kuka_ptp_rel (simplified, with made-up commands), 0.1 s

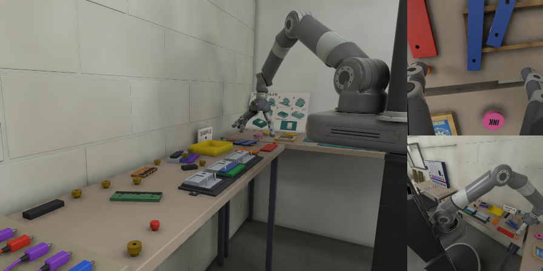R joints 32 49 -6 79 -3 70 -69, 594 -331 867, 1 18 -98, 100 7 2, 152, tips 0 -90 177, 30 125 157, 0 88 178, -30 124 157. Torso joints 737. Base. Camera -129 963 1085, 64 -75 -17, -76 -65 1

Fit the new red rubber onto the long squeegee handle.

PTP_REL {A1 -0.50, A2 -0.47, A3 -0.65, A4 0.20, A5 0.09, A6 0.50, A7 1.81}
GRIP(133.9)
SET_thumb({thumb_x 0.0, thumb_y 1.6, thumb_z -0.9})
SET_middle({middle_x 0.0, middle_y -1.2, middle_z -0.7})
